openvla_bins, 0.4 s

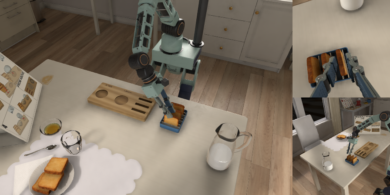R 109 65 1069, 50 77 41, -42 62 -66, 25. Base. Camera 1646, -1 -73 -68

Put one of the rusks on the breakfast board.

127 141 148 128 128 128 45 128 128 128
